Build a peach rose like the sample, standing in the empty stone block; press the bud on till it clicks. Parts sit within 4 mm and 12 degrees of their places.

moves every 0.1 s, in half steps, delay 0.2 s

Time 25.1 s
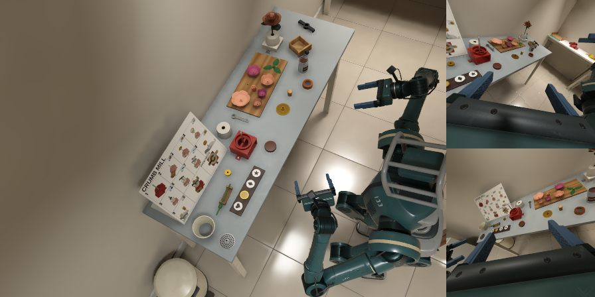C562 R590821459411543516530528591110e672848494 L539840382491538592598488515110e536883292

hold
R500496500 L500496500
R500488500e500488500 L500488500e500488500
R500476500e496476502 L500476500e500476500
R500464500e500464500 L500464500e500464500
R500454500e508454493 L500454500e498456501
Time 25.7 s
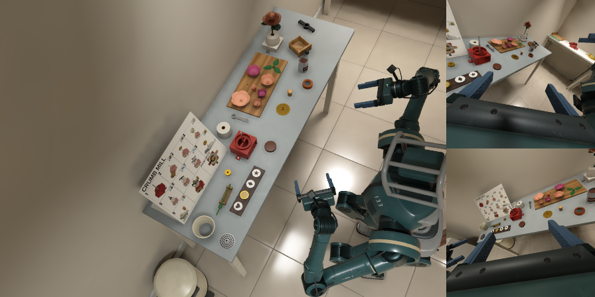C562 R590818459411543516530528591110e672846493 L539837382491538592598488515110e536880292

R500450500e510450492 L500450500e497452504
R500452500e506452494 L500452500e499454503
R500458500e500458500 L500458500e500456500
R500460500e498460501 L500460500e500458500
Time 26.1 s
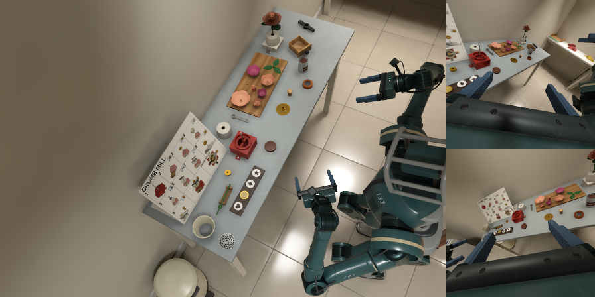C562 R590807459411543516530528591110e673835492 L539827382491538592598488515110e535870293

R500462500e498462501 L500462500e502462499
R500456500e500456500 L500456500e500458500
R500456500e498456501 L500456500e500456500
R500456500e500456500 L500458500e500456500
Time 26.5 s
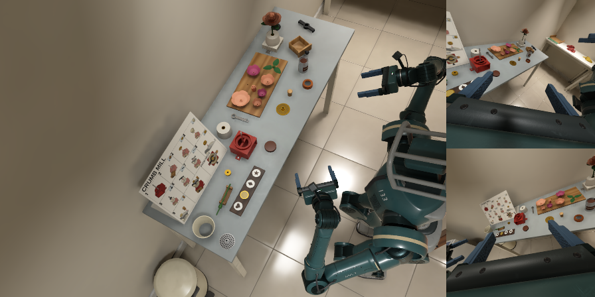C562 R590798459411543516530528591110e673826492 L539818382491538592598488515110e535861293

R500460500e498458501 L500460500e502460499
R500458500e498458501 L500458500e502458499
R500454500e498456501 L500454500e500454500
R500456500e498456501 L500458500e500456500
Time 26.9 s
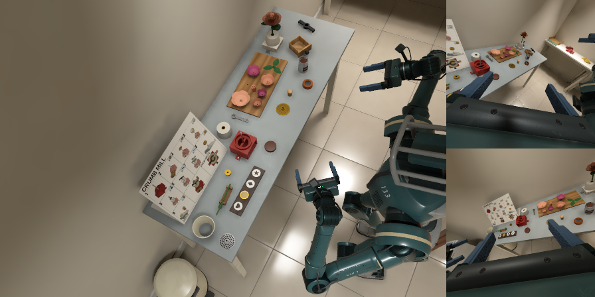C562 R590789459411543516530528591110e673817492 L539809382491538592598488515110e535852293

R500458500e500458500 L500458500e500458500
R500462500e496460502 L500460500e502460499
R500470500e487468509 L500468500e504466495
R500482500e489482508 L500482500e504480495
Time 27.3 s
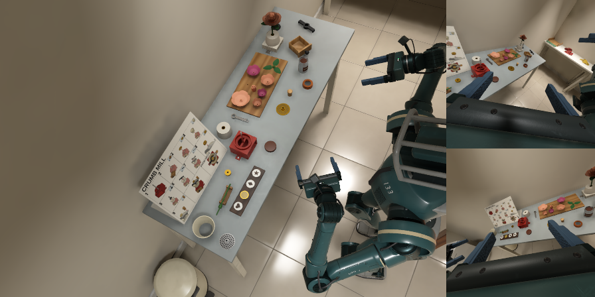C562 R590781459411543516530528591110e673810492 L539800382491538592598488515110e535844292

Re493494504
R500498500
hold
hold
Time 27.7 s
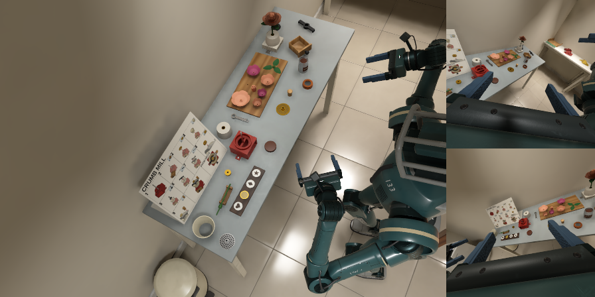C562 R590778459411543516530528591110e671806494 L539797382491538592598488515110e536840292

hold
B501500502
B503502509
B508506522
B514510536
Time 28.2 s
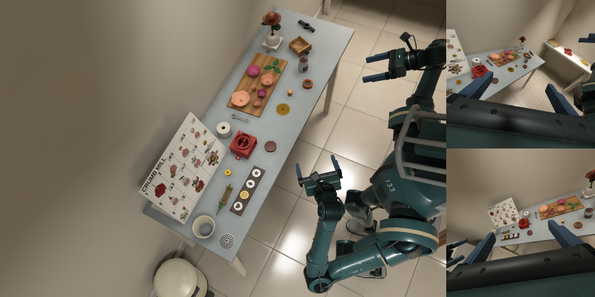C562 R589778458411543516530528591110e670805494 L539797382490538592598488515110e536840291

B518513549
B522515560
B524518568
B526519572
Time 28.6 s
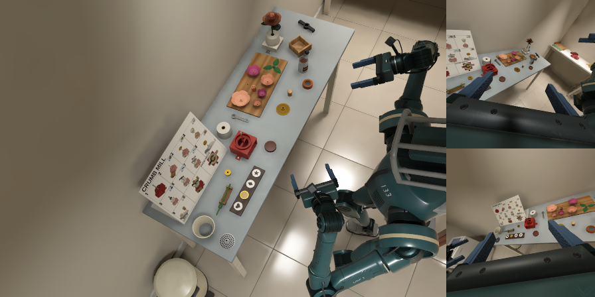C562 R571778450410543505519528594110e644805494 L531797368479538590596488527110e539840275

B527520574
B526520574
B525519570
B523517564
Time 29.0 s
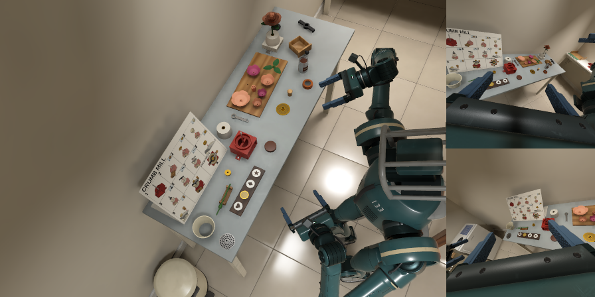C562 R542778429411543486498528596110e603805488 L520797340460538584587488547110e549840251

B520514555
B516511545
B511508532
B506504518
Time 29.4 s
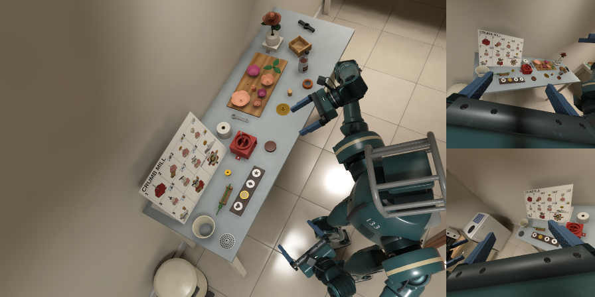C562 R523778408414543471482528594110e578805479 L516797317447538576579488561110e558840237

hold
hold
hold
hold
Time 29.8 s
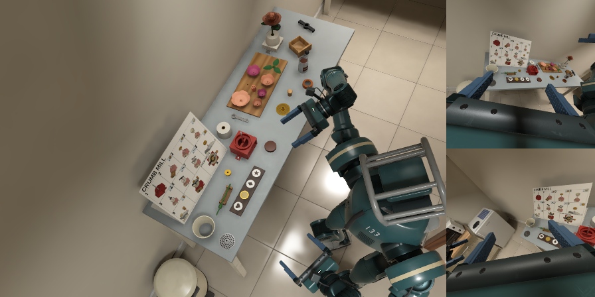C562 R517778400416543466476528593110e567805474 L516797308442537573574488566110e562840231

hold
hold
hold
R498514494504496496460
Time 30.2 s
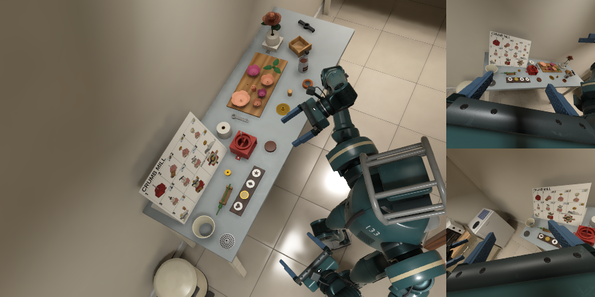C562 R518778400416543466476528593110e568805474 L516797309442538573575488565110e562840231

R495532486509494493500
R487554479513490489500
R480572475517484485500
R470582474521480483500
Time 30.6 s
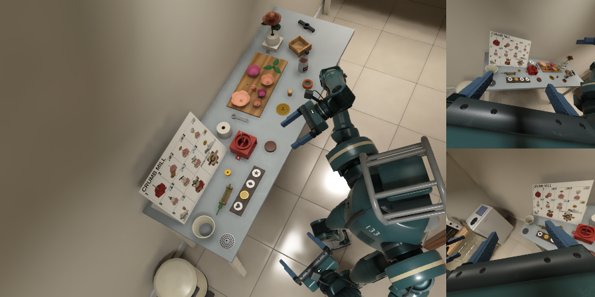C562 R517782399419547465475525593094e566806474 L516797309442538573575488566110e562840231

R462586475523480482500e405542480
R455588479525480480500e398550469
R451588481525480480500e420548470
R447586484523480480500
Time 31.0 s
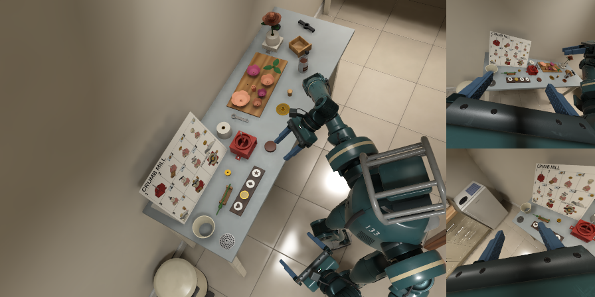C562 R509802393433565463462513592070e545816470 L516797309442538572575488566110e562840231

R445584486523480480500
R443584486523480482500
R441582488523480482500
R439580490523482482500e460526471
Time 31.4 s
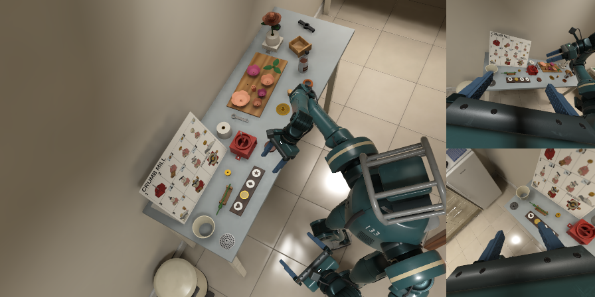C562 R497820389450580467449504586070e535824465 L516797309442538573575488566110e562840231

R439578490525482482500e456524467
R436578492525480482500e455520461
R434578494523480482500e457520459
R432578493523480482500e460512463
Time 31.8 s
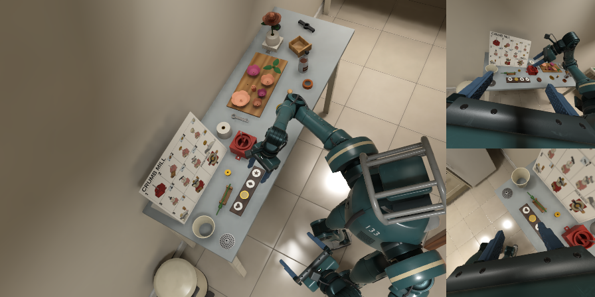C562 R484838387467591476437497578070e526830458 L516797309442538573575488566110e562840231

R434576494523480482500e459506459
R432574495523480482500e457500455
R432574495525480482500e455500449
R432574495523482482500e454500441
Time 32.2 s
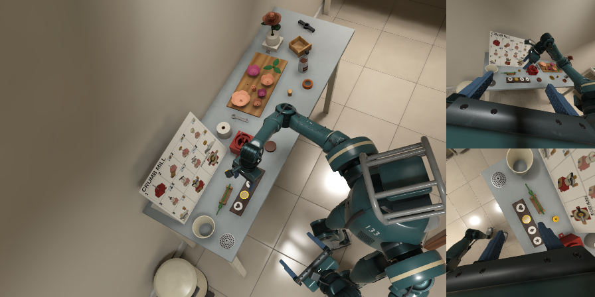C562 R470855385484598489425495566070e517832448 L516797309442538572575488566110e562840231

R432572495523482482500e454498435
R430572497523480484500
R430570497523480484500
R434566498521482483500
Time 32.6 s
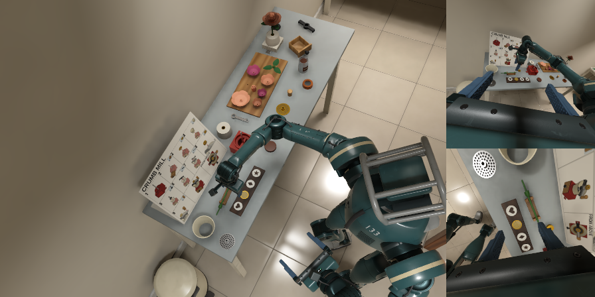C562 R456871384499600505415496553070e507832434 L516797309442538572575488566110e562840231

R442558498519484485500
R456542499515488491500
R470524500510492495500
R484510501
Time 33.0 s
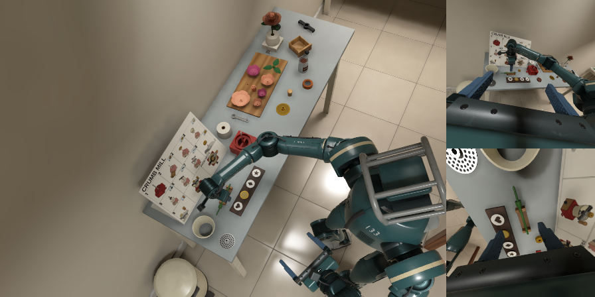C562 R444884383510597520409500542070e500833416 L516797309442538572575488566110e562840231

hold
hold
hold
hold
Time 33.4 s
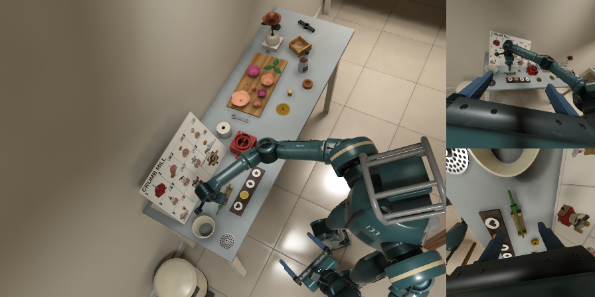C562 R442885383510597522409500541070e499833413 L516797309442538573575488566110e562840231

R504512506500500500460
R511526513500500500460
R518544523500500500461
R520554527
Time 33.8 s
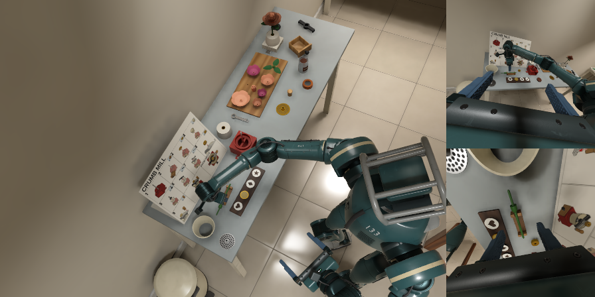C562 R443888384510597522409500541057e500834415 L516797309442538573575488566110e562840231

R518556525500498500500
R513550517
R507540509
R502530502
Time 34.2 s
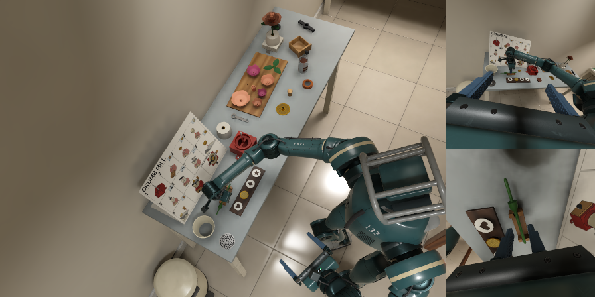C562 R447899389510597522408500540027e503839421 L516797309442538573575488566110e562840231

R500518500
hold
hold
R500498500500500500473
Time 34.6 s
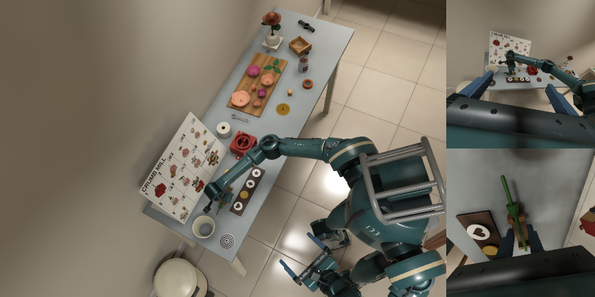C562 R447903390510597522408500540027e503841420 L516797309442538573575488566110e562840231

hold
hold
hold
hold
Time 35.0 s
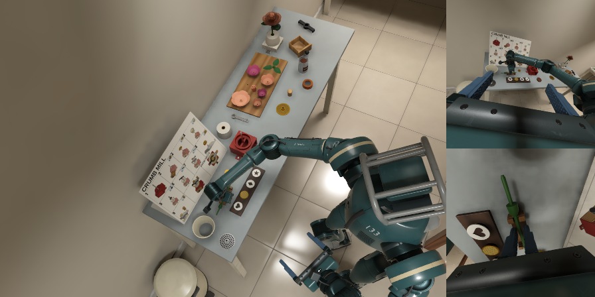C562 R447903390510597522408500540007e503841420 L516797309442538573575488566110e562840231

hold
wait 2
R500486500
R500468498
R506450494496500502500
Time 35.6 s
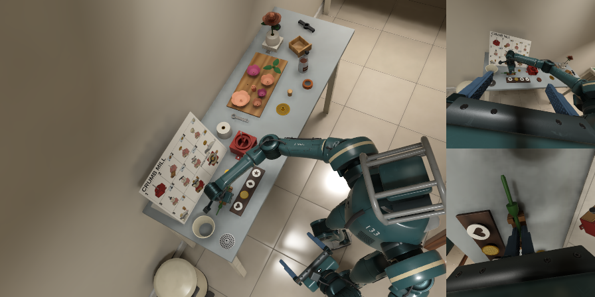C562 R447902390510597522408500540006e503841421 L516797309442538573575488566110e562840231

R519440491492500503500
R537434481483500507500
R558438470477500508500
R573446465471500510500
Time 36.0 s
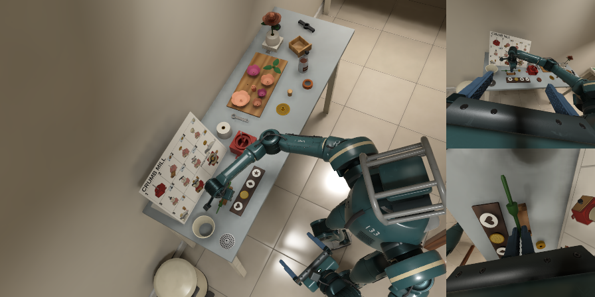C562 R452890387506599516408499540006e505837428 L516797309442538573575488565110e562840231

R579454461467500512500
R581468459465498512500
R579480457467498512500
R573490461469500510500
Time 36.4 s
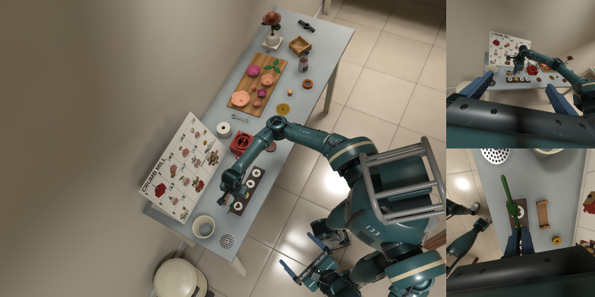C562 R466880381498600497408499539006e511836439 L516797309442538573575488565110e562840231

R565494464473500508500
R548498475480498507500
R531500484486498505500
R515500491
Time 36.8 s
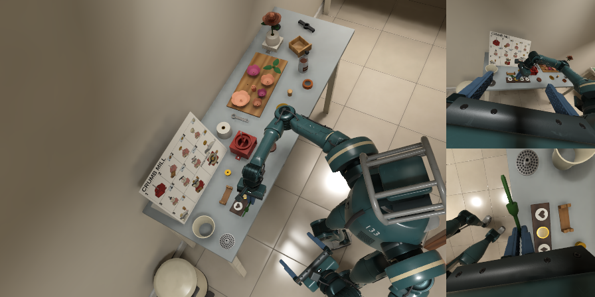C562 R481878372490596475408500539006e521836452 L516797309442538573575488565110e562840231

hold
hold
hold
hold
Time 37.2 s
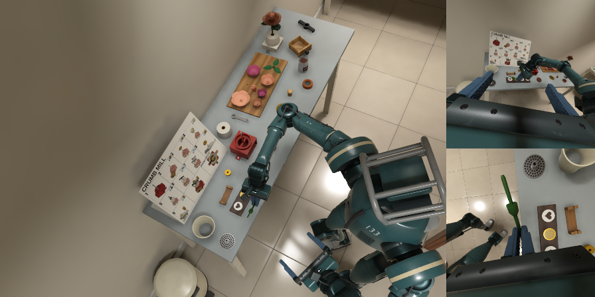C562 R483878371489595472408501538006e523836453 L516797309442538573575488566110e562840231

B500498497
B499493491
B499488484
R500500504 B499484478
B499480472
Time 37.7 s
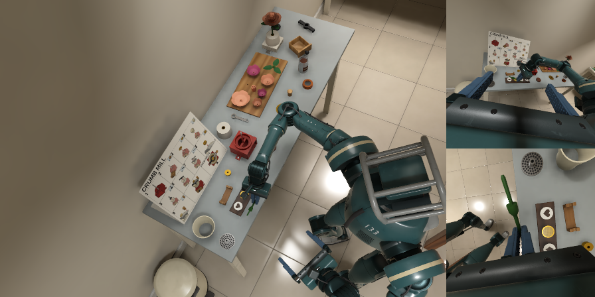C562 R483878377488595472409501540006e525836458 L515797313444537574576488564110e559840235

B498476466
B498472462
B497469458
B497467454
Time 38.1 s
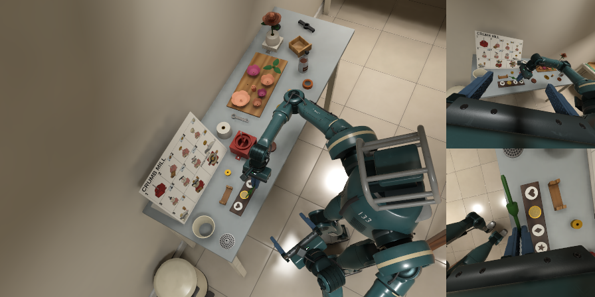C562 R485878398486595474413501549006e534836475 L510797332452538579582488556110e546840249

B497465451
B497463449
B496462448
B496462447
